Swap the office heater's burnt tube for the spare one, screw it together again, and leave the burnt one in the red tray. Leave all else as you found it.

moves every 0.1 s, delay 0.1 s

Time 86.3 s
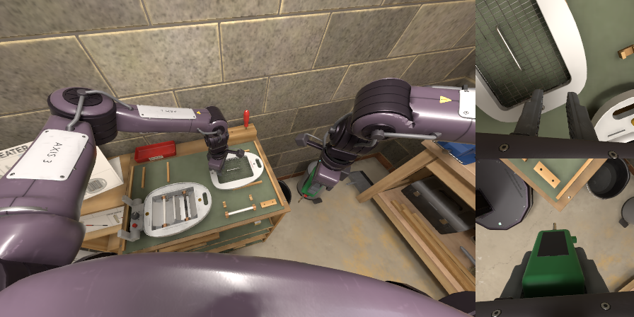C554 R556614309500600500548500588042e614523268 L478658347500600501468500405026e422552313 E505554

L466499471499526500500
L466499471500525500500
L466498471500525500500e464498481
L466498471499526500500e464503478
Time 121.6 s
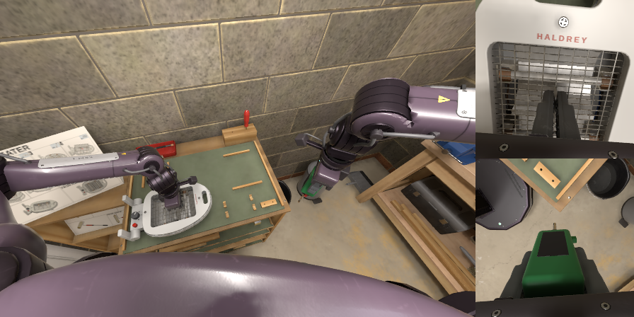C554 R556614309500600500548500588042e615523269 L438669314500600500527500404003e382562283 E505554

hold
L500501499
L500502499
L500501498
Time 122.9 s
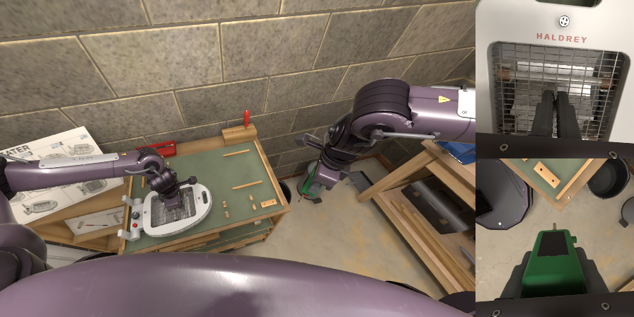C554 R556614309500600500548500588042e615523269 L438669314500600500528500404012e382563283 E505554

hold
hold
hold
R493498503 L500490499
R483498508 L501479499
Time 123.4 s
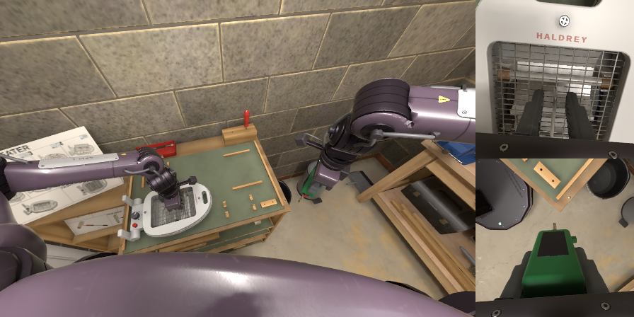C554 R556614309500600500548500588042e615523269 L438669314500600500528500404024e382563283 E505554

R473499514 L502467500
R465499518500501500500 L505460502500501499509
R460498520 L517460507499506492500
R459498521e463495530 L529464512498511485520
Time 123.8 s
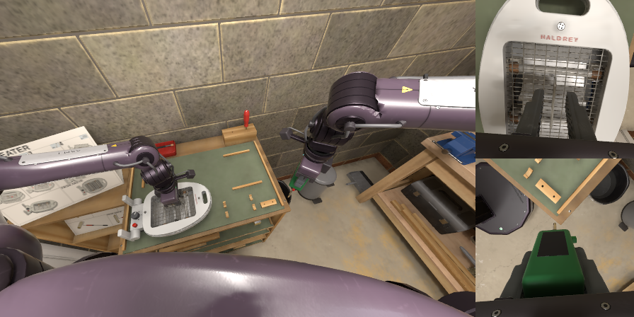C554 R546615315500600500549500587042e605521279 L439656315501600500528500404024e380559281 E505554

R460498521e461496527 L539468516497514481500
R461498521e461499525 L545470519498516480529
R462498521500501501500e462502522 L547470520498516479500
R465499519e464503518 L547471519497516479511
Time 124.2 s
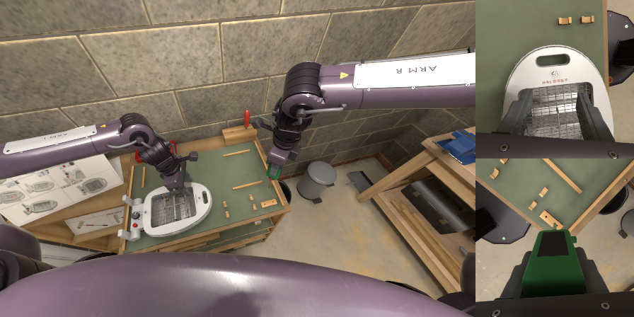C554 R528614326501600500549500587042e589520292 L456642322526596494506492401055e381556283 E505554

R474498514e472502512 L546471518497516479500
R484498507e481501507 L546470518498516478511
R494498502 L546469517498516478500
R500498499 L546469516498515479511e529500529
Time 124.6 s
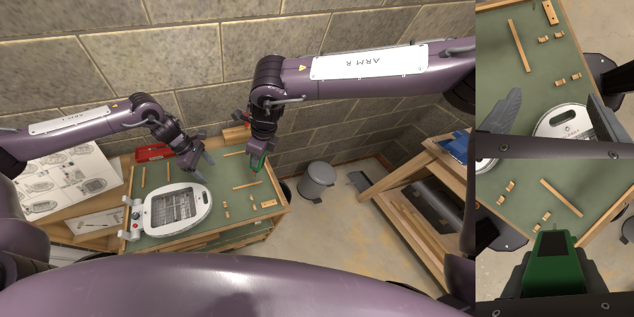C554 R516614332500600499550500587042e577520297 L476629330553583480478490403077e388556291 E505554

L546472515498515479500e533498529
L544478511498515480500e537503527
L541492501498510486500e532509521
L539506491499504493500
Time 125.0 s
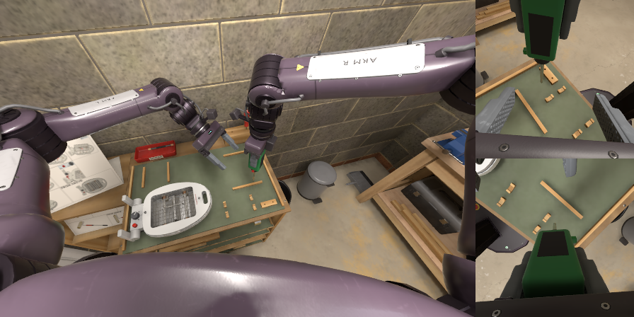C554 R515614332500600500550500587042e576520297 L495617338569562462454498411088e401556303 E505554

L534518483500501498500
L529520480501500499503
L523518481
L518514485
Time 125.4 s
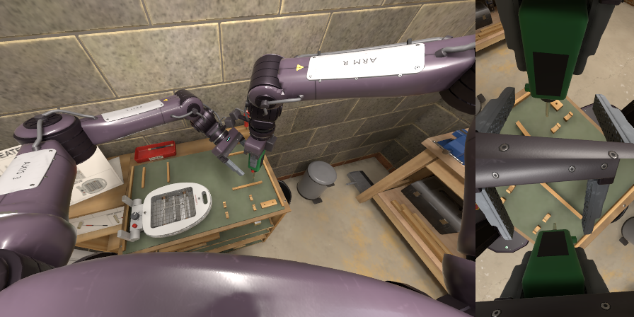C554 R515614332500600500550500587042e576520297 L510623332571557459450500414088e408563306 E505554

L507508487
L498503487500500501503
L496500491
L497499496
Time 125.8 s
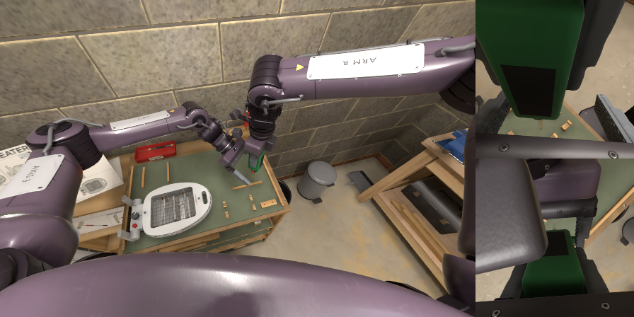C554 R515614332500600499549501587042e576520297 L514627327571557459450501413091e408566305 E505554

L497495505
L494491513
L484483517
L473476517
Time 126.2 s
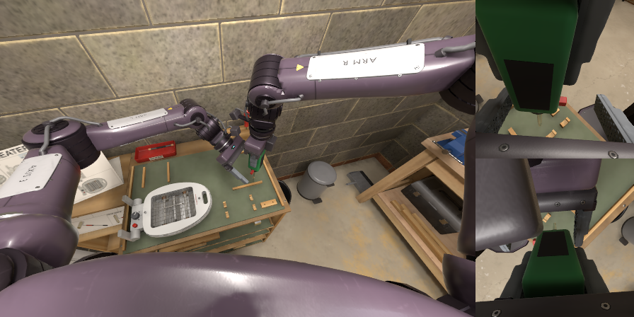C554 R515614332500600500550500587042e576520297 L512626329571558459450500414091e409565306 E505554

L463474515
R499498499 L456476510
R501500504 L452480504
R503503509 L450484499
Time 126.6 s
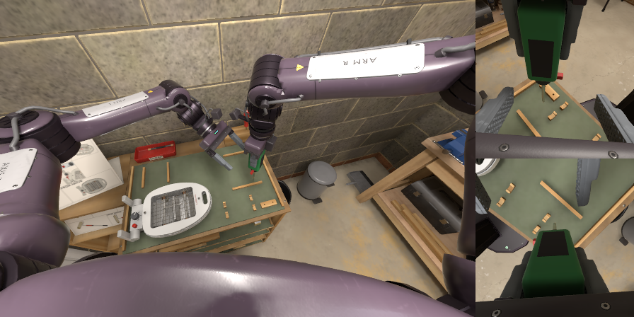C554 R515614332500600500550500587042e576520297 L497615336571558459450500413091e402557303 E505554

R505506516 L453488497e483483487
R507507519 L459490497
R506505516 L470492497
R505503511 L482495497
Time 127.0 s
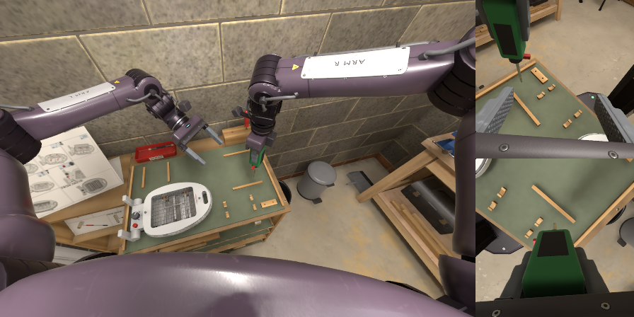C554 R517617340500600500550500587042e575522299 L476610337571558460450501413091e393551296 E505554

R503501505 L493497497
L499499497
L501499497500500500500
L501499498
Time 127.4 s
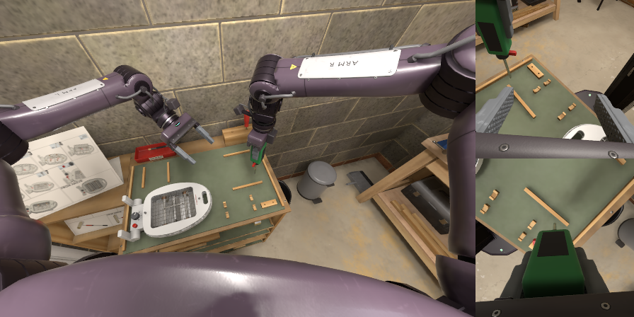C554 R518619343500600500550500587042e573523299 L471608336571558459450500413091e391549295 E505554

hold
hold
L502499498
hold
hold
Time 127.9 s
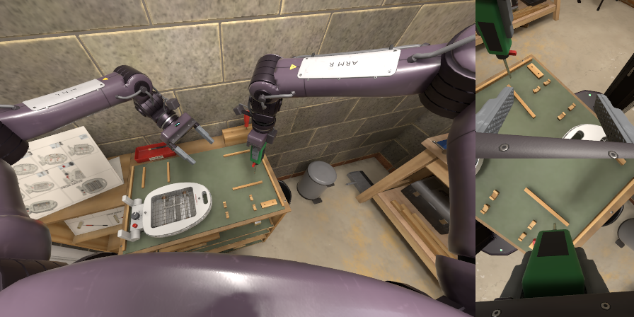C554 R517619343500600500550500587042e573523299 L471608336571557459450500413091e391549295 E505554

hold
B500500502
B500500509
R501498498 L501500498 B500500519
B500500529
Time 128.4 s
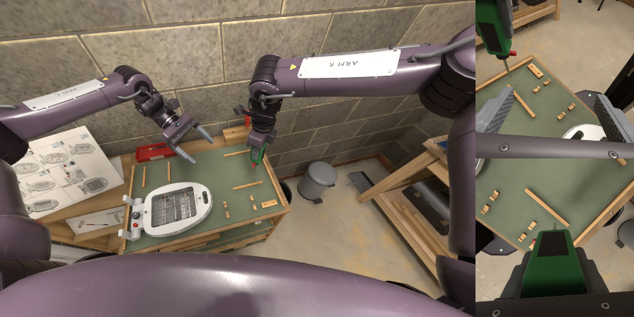C554 R517619343500600500550500587042e573523299 L471608336571557459450500413091e390549295 E505554

B500500537
B500500546
B500500554
B500500561
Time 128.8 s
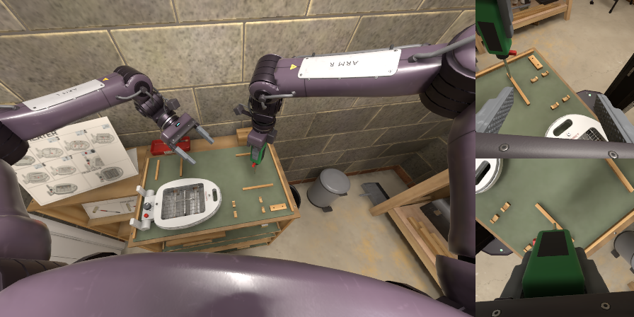C554 R517618343500600500550500587042e573523299 L471609336571557459450500413091e390549294 E505554

B500500566
B500500571
B500500575
B500500578
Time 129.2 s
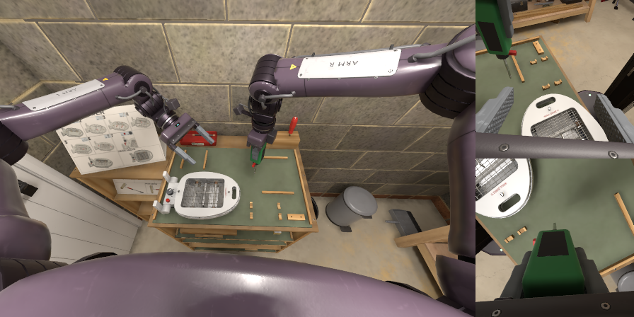C554 R517618343500600500550500587042e573523299 L471609336571557459450500413091e390549294 E505554

B500500579
B500500579
B500500578
B500500576
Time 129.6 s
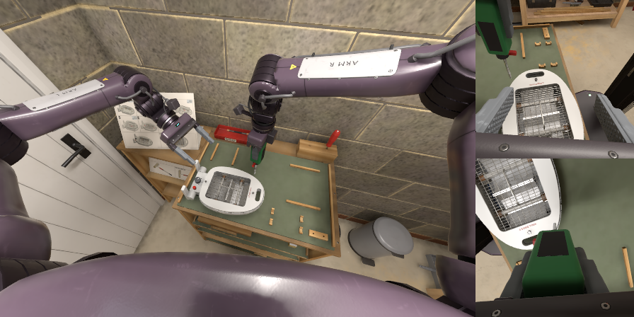C554 R517618343500600500550500587042e574523299 L471609336571557459450500413091e391549294 E505554

B500500571
B500500567
B500500561
B500500554
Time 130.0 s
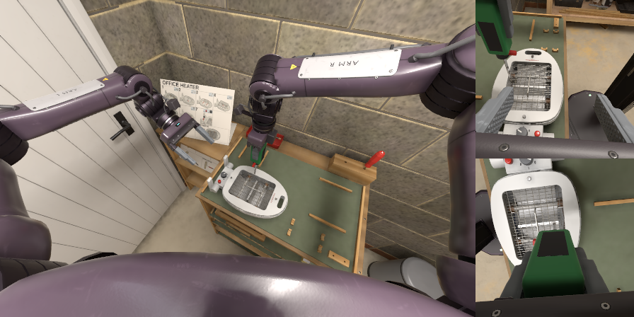C554 R518618343500600500550500587042e574523299 L471609336571557459450501413091e391549294 E505554

B500500546
B500500538
B500500529
B500500520
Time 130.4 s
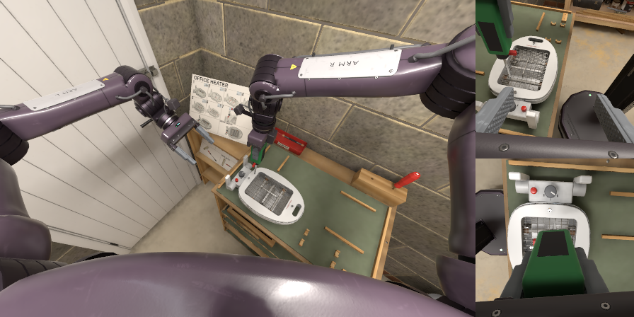C554 R518618343500600500550500587042e574523299 L471609336571557459450501413091e391549295 E505554

B500500510
L502499498
hold
hold
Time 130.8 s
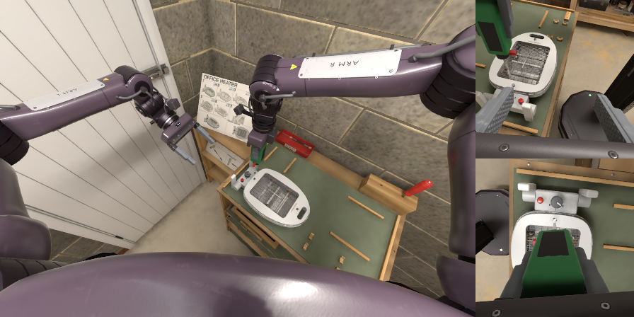C554 R518618343500600500550500587042e574523299 L471609336571557459450500413091e391549295 E505554

hold
hold
R500506498
R501513498
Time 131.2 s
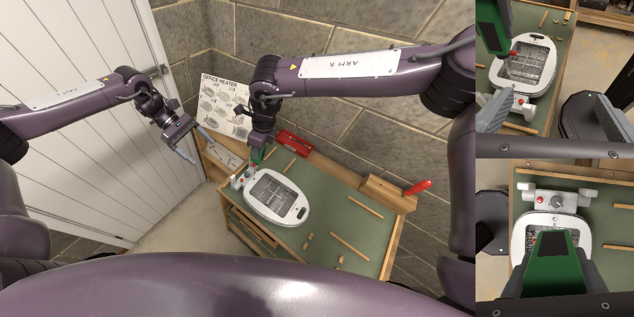C554 R517618343500600500550500587042e573523299 L471609336571557459450500413091e391549295 E505554

R502516498500501500500
R502515499
R501512498 L502499498
R501508498
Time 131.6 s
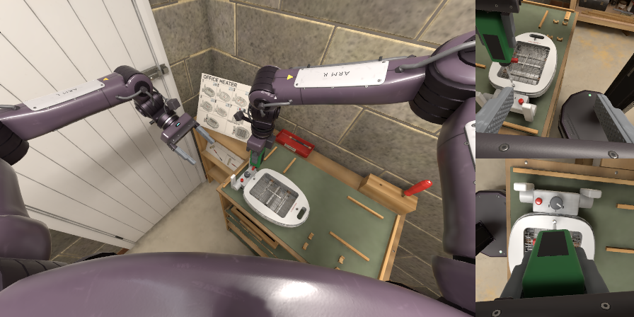C554 R518626343500600500550500586042e573527300 L471609336571557459450500413091e391549295 E505554

R501506498
R501506498
R500506498
hold
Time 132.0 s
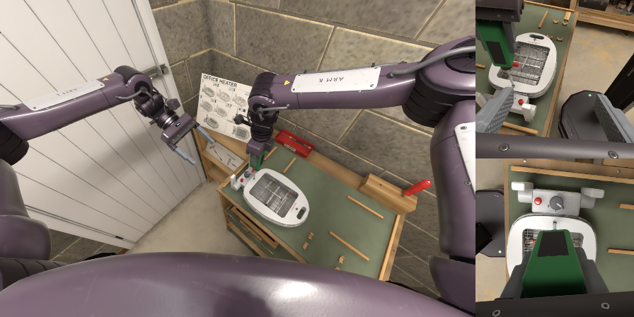C554 R518628343501600500550500586042e572529302 L471608336571557459450501413091e391549295 E505554

hold
R501506499
R501507499
R501507498501500501500
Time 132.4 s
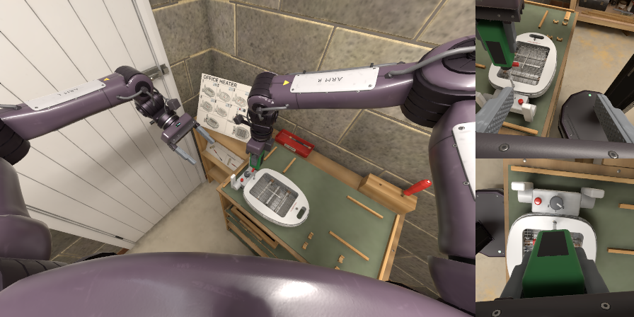C554 R517628343501600499550500586042e572529302 L471609336571557459450500413091e391549296 E505554

hold
hold
R501507499
hold
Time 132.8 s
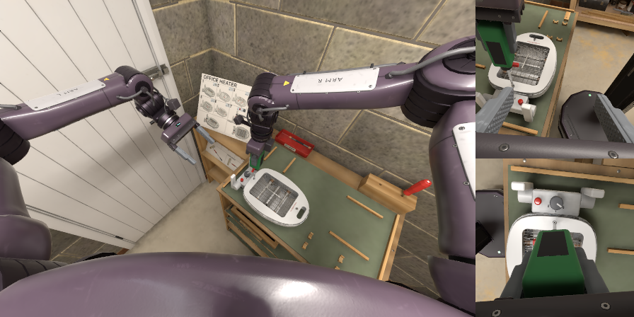C554 R518628343501600500550500586042e572529302 L471609337571557459450501413091e391549296 E505554

R501507499
hold
R501507499
hold
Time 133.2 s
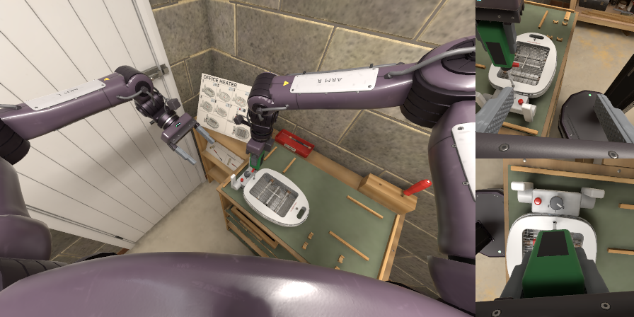C554 R518629343501600500550500586042e572530302 L471609337571557459450501413091e391549296 E505554

R501508499
hold
hold
hold
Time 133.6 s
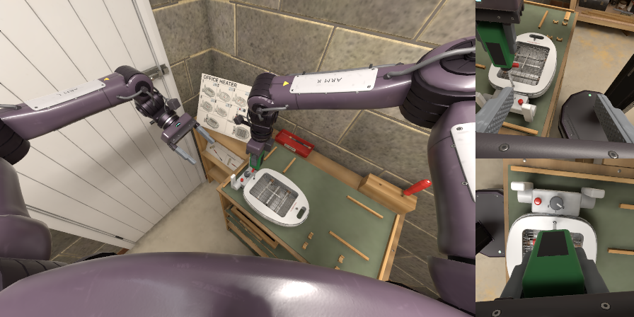C554 R518629344501600500550500586042e572530302 L471609337571557459450501413091e391549296 E505554

R501508498
hold
hold
hold
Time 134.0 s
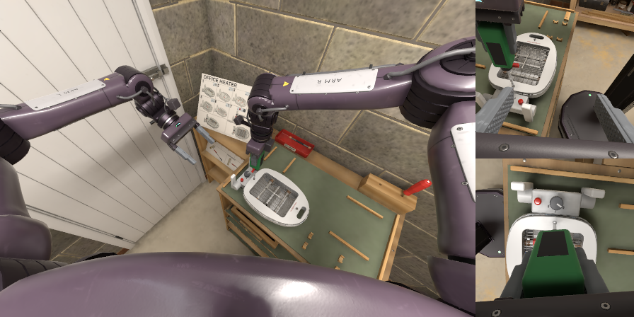C554 R518629343501600500550500586042e572530302 L471609337571557459450501413091e391549296 E505554

hold
R501507499
hold
hold
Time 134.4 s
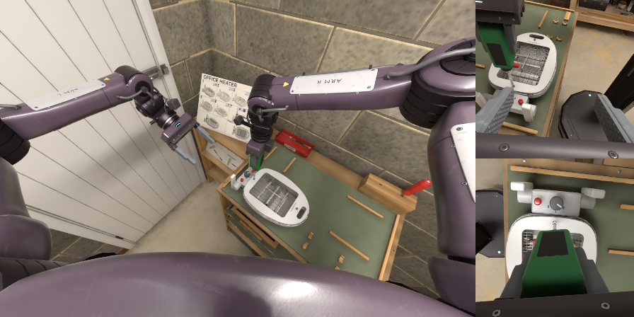C554 R517629343501600500550500586041e572530302 L471609337571557459450501413091e391549296 E505554

hold
hold
hold
hold
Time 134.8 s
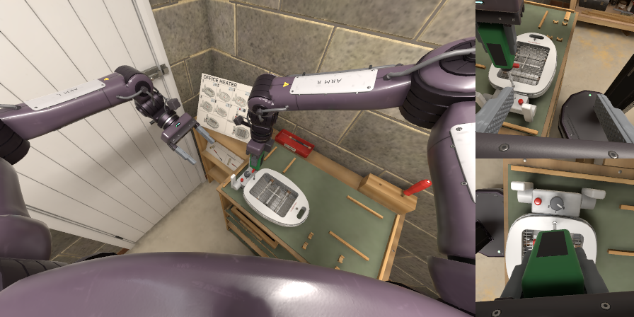C554 R517629343500600500550500587042e572530302 L471609336571557459450501413091e391549296 E505554

hold
hold
hold
hold
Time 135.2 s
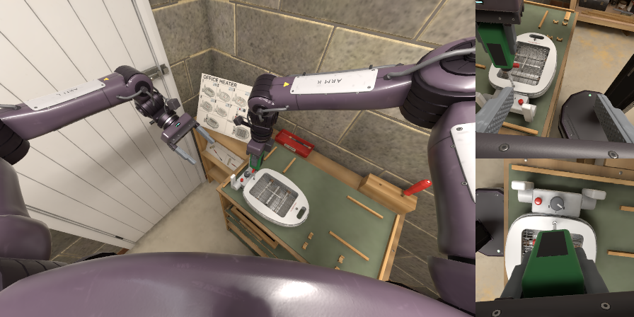C554 R517629343500600499549500587042e572530302 L471609336571557459450501413091e391549296 E505554

R501502498501500500500
R501499498501498501500
R501496499500498501500
R501492499
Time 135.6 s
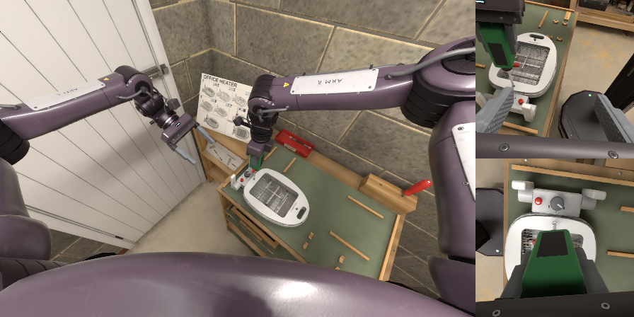C554 R518629343500600500547500588042e573530302 L471609336571557459450500413091e391549295 E505554

R500485498
R502479496501500500500e500487496
R509479491
R517480485
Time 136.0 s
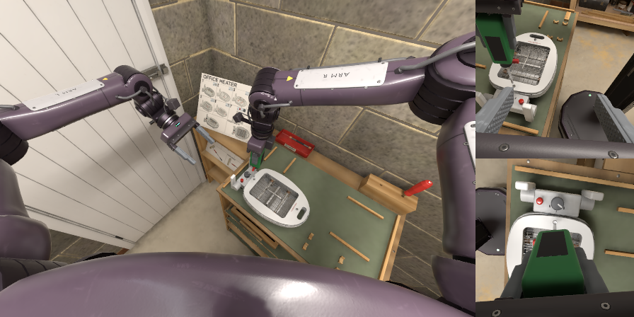C554 R518624342500600500547500589042e573526300 L471608336571557459450500413091e391549294 E505554

R528488476500501500500
R538495469
R542498465500501500500
R542498464500501500500e540498475
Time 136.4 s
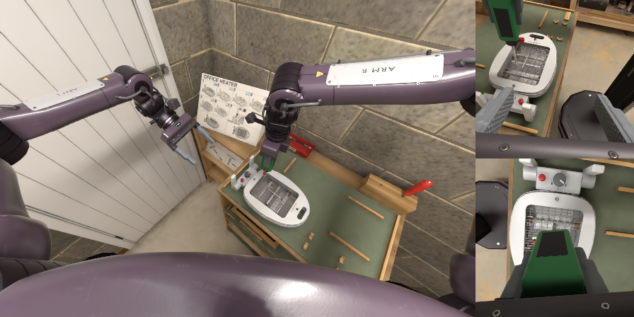C554 R529619333500600501547499588042e587522293 L471608336571557459450500413091e391549295 E505554

R541498464499501500500e538499472
R540498464499502500500e537502469
R538499466e534504467
R534498471
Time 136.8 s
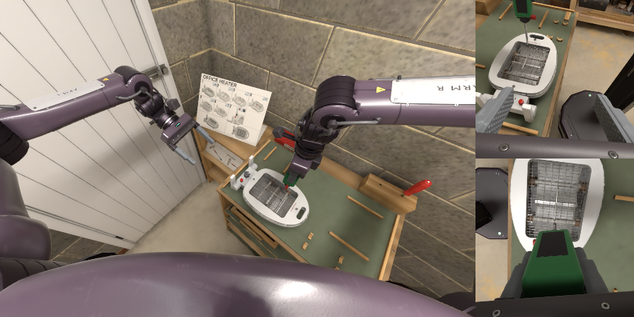C554 R546619318500600500549500587042e605523280 L471609336571557459450500413091e390549295 E505554

R526498478
R517499485500501500500
R507499493
hold
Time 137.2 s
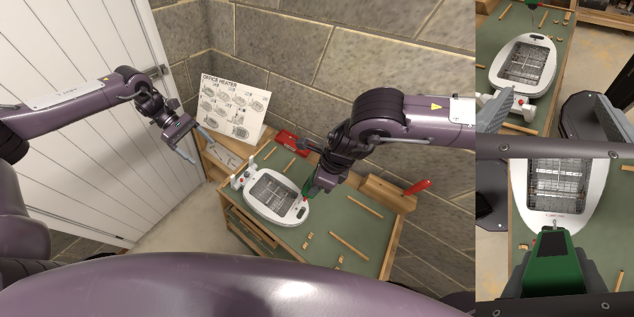C554 R558619308499600500550500587042e616525268 L471608336571557459450500413091e390549295 E505554

R499498499500500499500
hold
R500500498
R501506498
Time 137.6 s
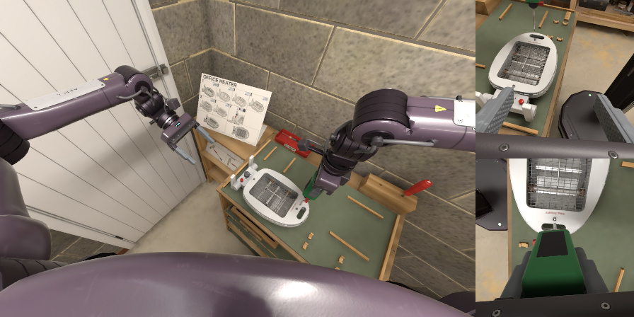C554 R559618308500600500550500586042e616525267 L471609336571557459450500413091e391549295 E505554

R501513498500500501500
R501516499
R501516499
R500512498
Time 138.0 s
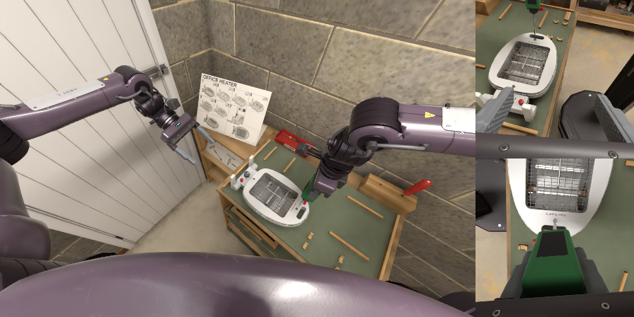C554 R559624308499600500550500586042e616528269 L471608336571557459450500413091e390549295 E505554

R499508498
R500506498
R500505498e498500504
R500505499e499500503
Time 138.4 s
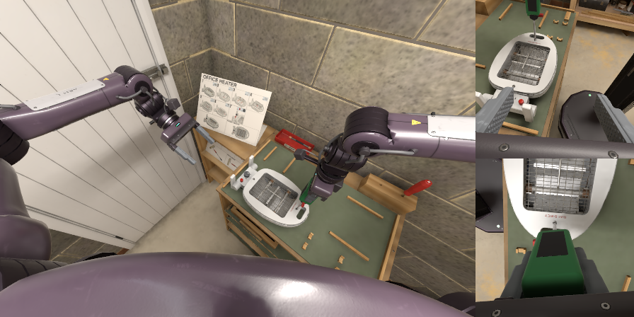C554 R559628308499600500550500586042e616530270 L471608336571557459450500413091e390549295 E505554

Re498501503
R501506499500500501500
hold
hold
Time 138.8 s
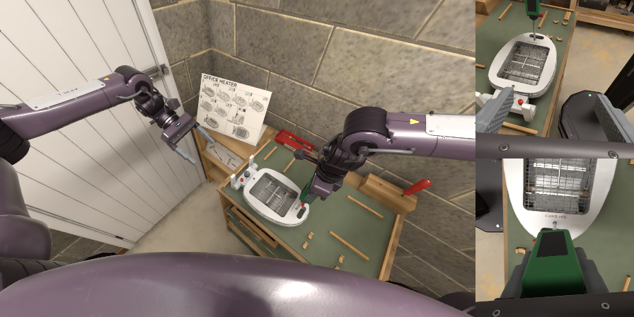C554 R559628308500600500550500587042e616529271 L471608337571557459450500413091e391549296 E505554

hold
hold
R500506499
hold
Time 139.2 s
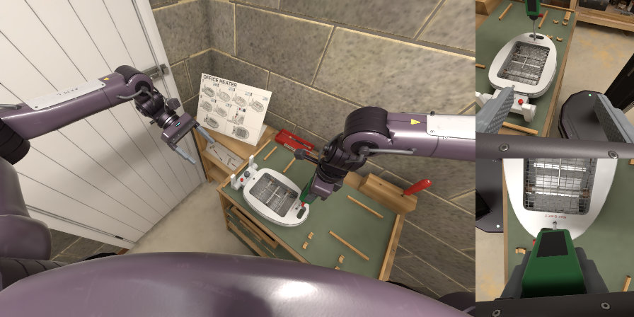C554 R559628308499600500550500587042e616529271 L471608337571557459450500413091e391549296 E505554

R501506499
R501507499
hold
hold
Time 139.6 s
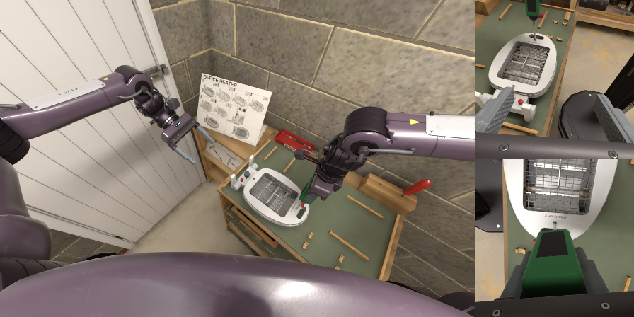C554 R559629308499600500550500587042e616529271 L471608337571557459450501413091e391549296 E505554

hold
R500507498
hold
hold
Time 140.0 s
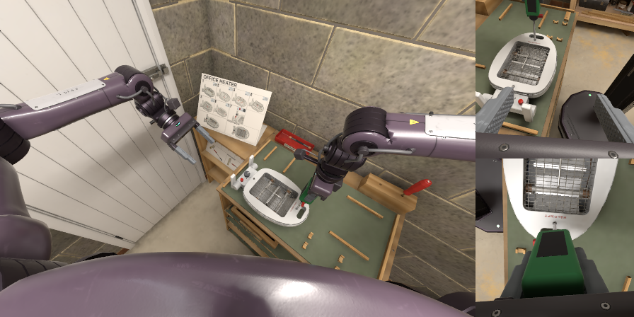C554 R559629308500600500550500587042e616529271 L471608337571557459450500413091e391549296 E505554

R501507499
hold
hold
hold
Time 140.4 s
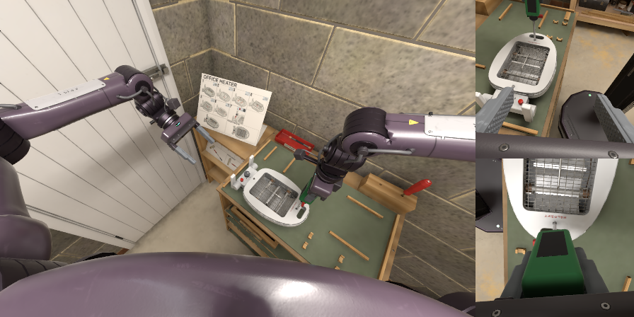C554 R559629308499600500550500587042e616529271 L471608337571557459450501413091e391549296 E505554

R500507498
hold
hold
hold
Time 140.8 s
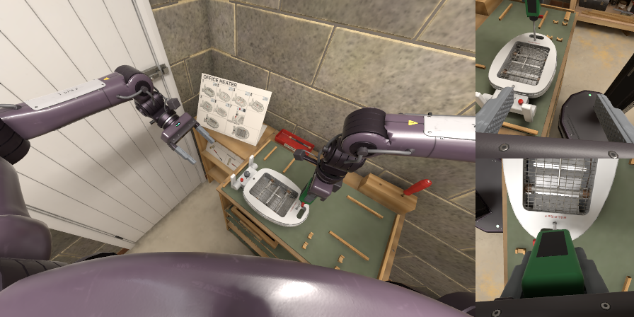C554 R559629308500600500550500587042e616529271 L471608337571557459450501413091e391549296 E505554

hold
hold
hold
hold
